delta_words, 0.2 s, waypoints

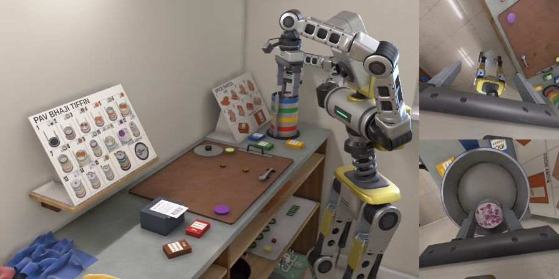R 407 729 2335, -10 99 -12, -77 0 63, 51. L 248 421 1455, 0 100 0, -26 0 97, 110. Base. Camera 928, 0 38 92, 100 0 0

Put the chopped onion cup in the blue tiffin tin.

R down 8 tipaway 0 close 10 L right 0 B500500500
